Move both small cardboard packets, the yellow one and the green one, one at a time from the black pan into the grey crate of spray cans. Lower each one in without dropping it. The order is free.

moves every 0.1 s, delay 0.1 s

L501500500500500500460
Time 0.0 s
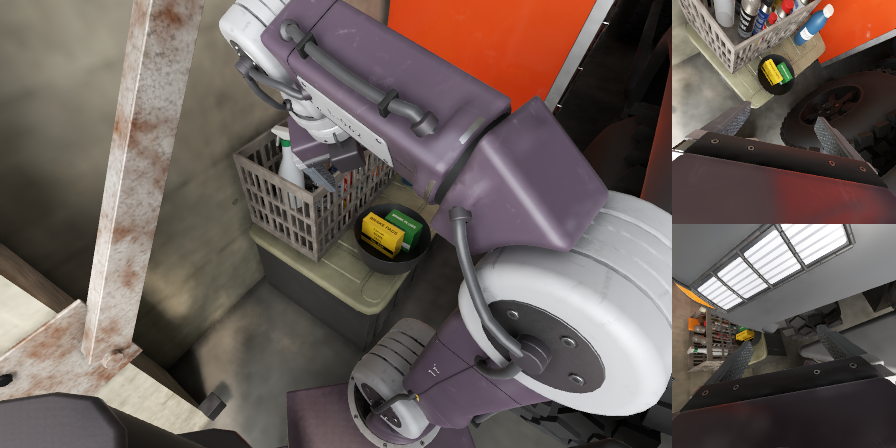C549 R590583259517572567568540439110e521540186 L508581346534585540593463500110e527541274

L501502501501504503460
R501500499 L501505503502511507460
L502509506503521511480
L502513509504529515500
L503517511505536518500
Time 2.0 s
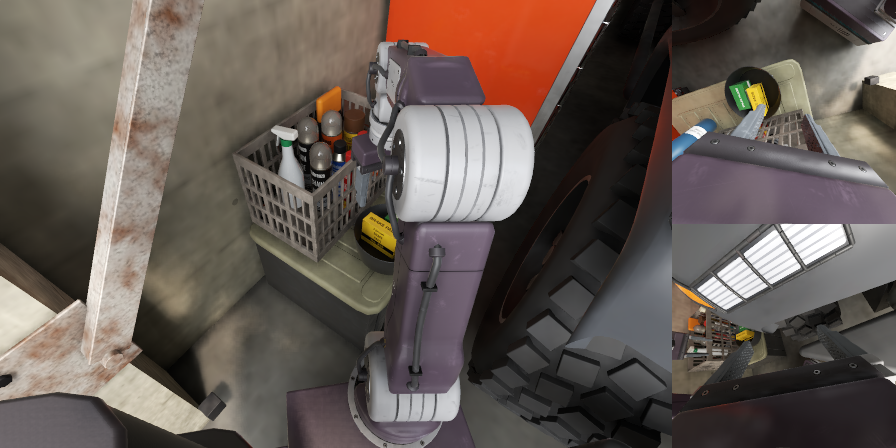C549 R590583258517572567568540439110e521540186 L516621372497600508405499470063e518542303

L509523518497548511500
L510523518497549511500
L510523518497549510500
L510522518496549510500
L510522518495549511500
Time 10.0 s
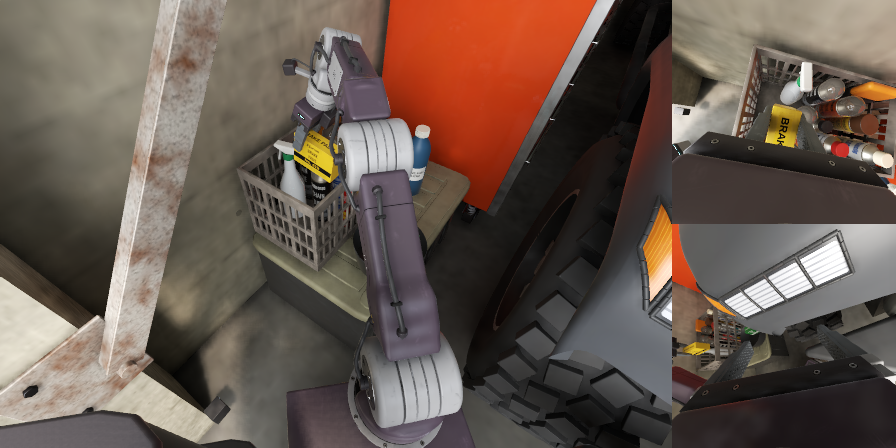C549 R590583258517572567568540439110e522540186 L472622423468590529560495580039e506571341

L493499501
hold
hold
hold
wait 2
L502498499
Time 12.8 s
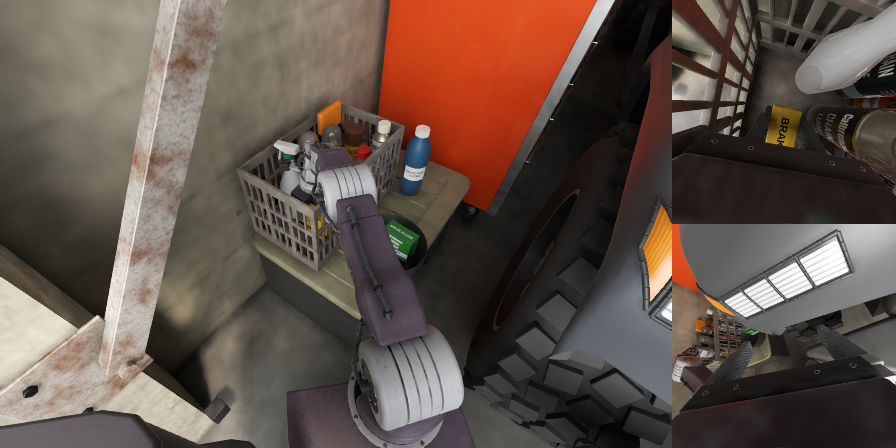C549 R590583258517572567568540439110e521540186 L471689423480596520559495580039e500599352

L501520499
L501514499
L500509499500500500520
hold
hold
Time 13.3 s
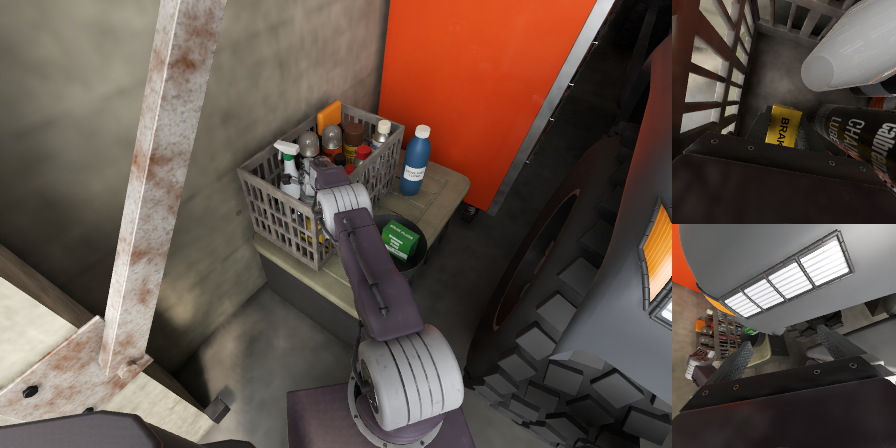C549 R590583258517572567568540439110e521540186 L471700423482596520559495581039e499610352

L501499499
hold
hold
hold
L500489499
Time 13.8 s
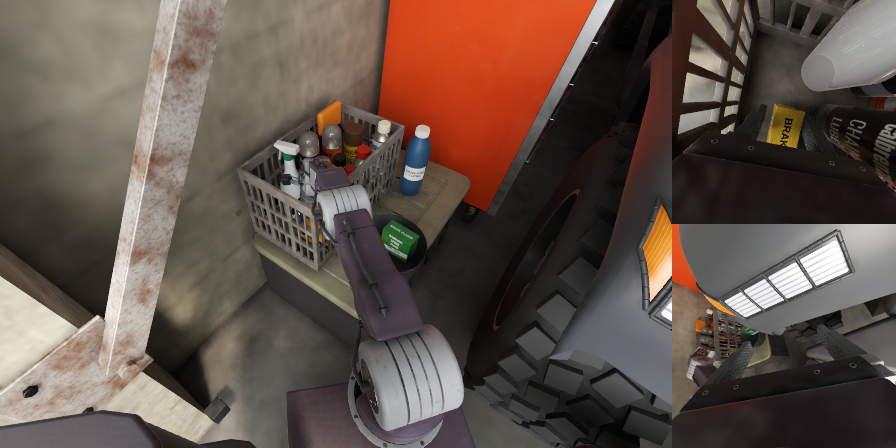C549 R590583258517572567568540439110e521540186 L471700423482596519559495581059e499610353

L500477499
L501464498
L503455497
L506448494
L508445492
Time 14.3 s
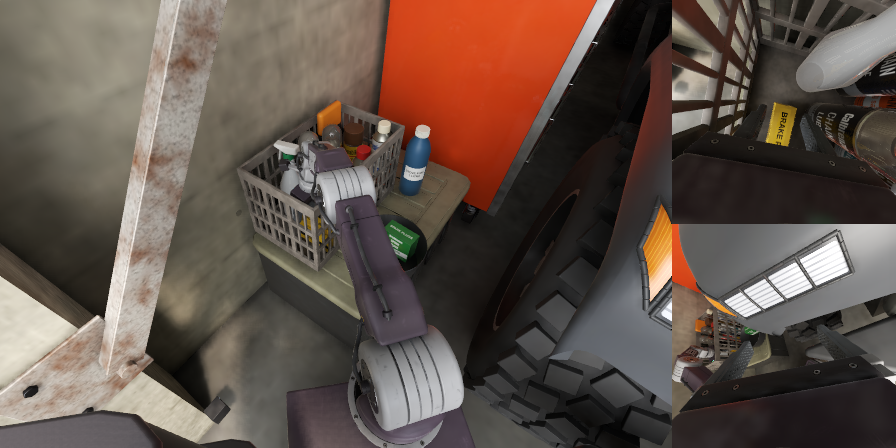C549 R590583258517572567568540439110e522540186 L471684422482596520559495580059e499598351

L509443490500500500500
L510444489
L511444488
L513445488
L519448488
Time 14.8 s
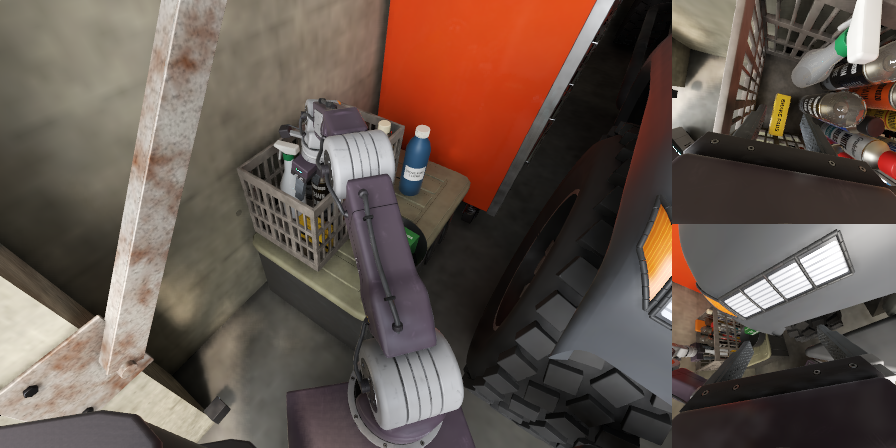C549 R590583258517572567568540439110e521540186 L476655417482596520559494580059e503576344

L528454487
L539465487500501502500
L548478486500502503500
L554491487501502503500
L556500489501501503507
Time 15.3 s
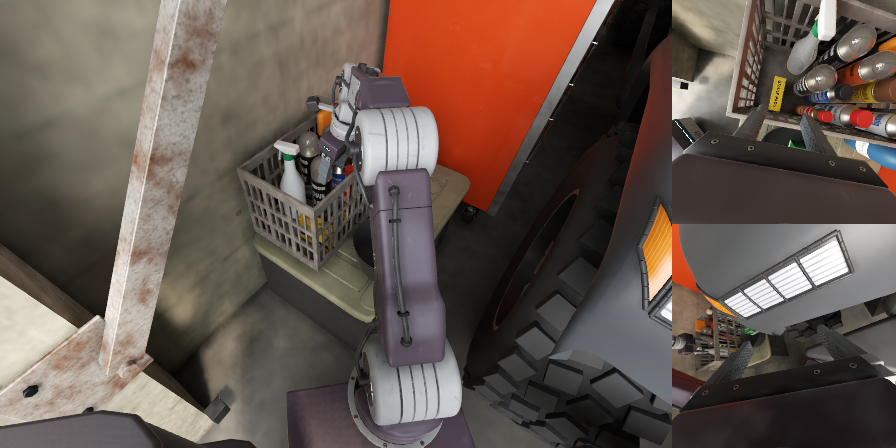C549 R590583258517572567568540439110e521540186 L497637410479595522561495579059e515559332

L555509490501501503500
L553515490501502503500
L551521490501502503500
L549526490501502503500
L545531491501502502500
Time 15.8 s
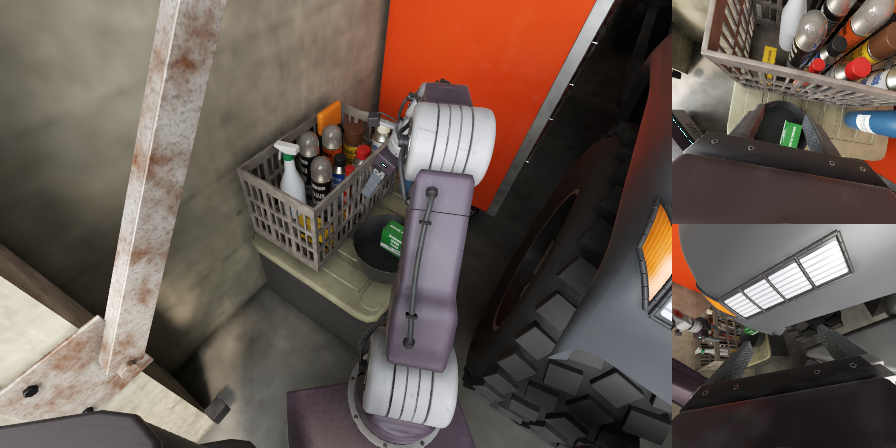C549 R590583258517572567568540439110e521540186 L522644405473593525563498578066e526557330

L542535491501502502500
L540537491501501502500
L540537492501501503500
L536535493501502503500
L532530494501502502500
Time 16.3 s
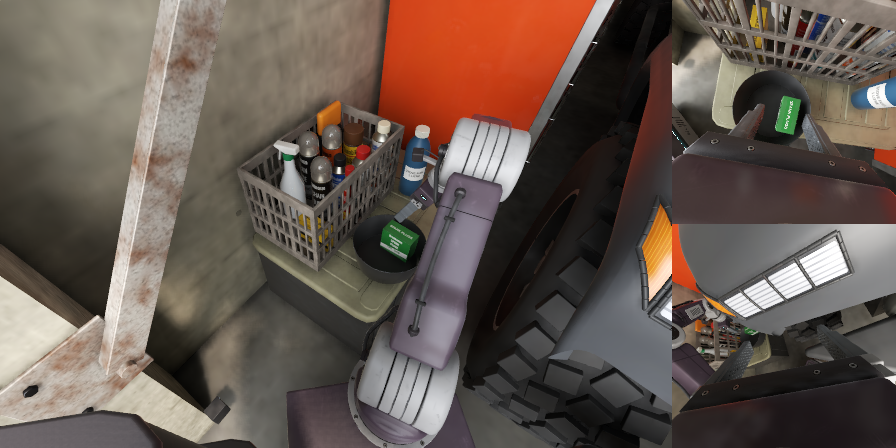C549 R590583258517572567568540439110e521540186 L546665401468591527565500576066e543568335

L524522495
L516515496501501500500
L508507498
hold
hold
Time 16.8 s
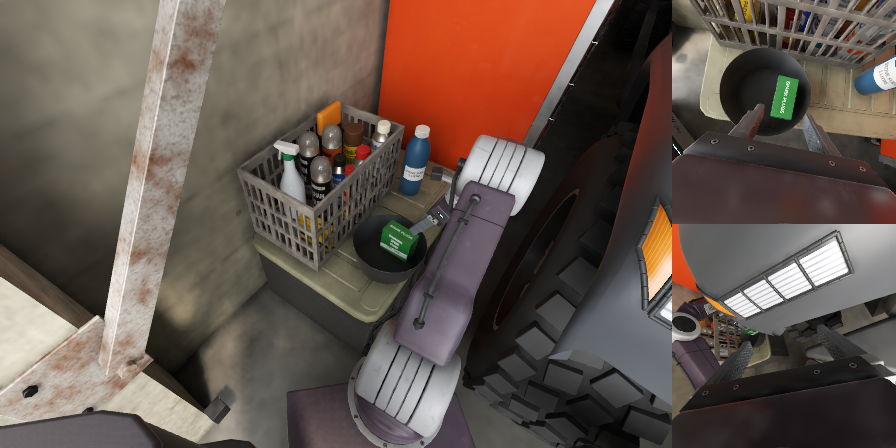C549 R590583258517572567568540439110e521540186 L553673399467590529566500575066e549573336

hold
hold
hold
L499499500
L498499500
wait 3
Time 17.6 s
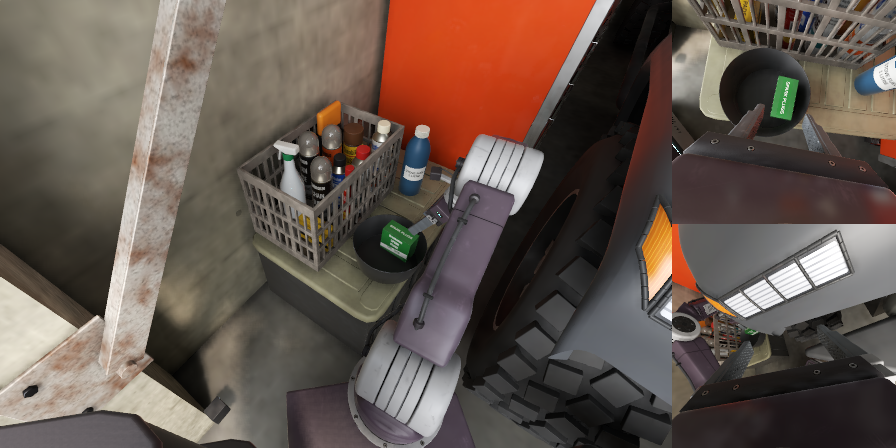C549 R590583258517572567568540439110e521540186 L553673399468590529566500575066e549573336

L496506503500499501493
L492515506
L488526509501500501500
L487532510
L491535508501500500500
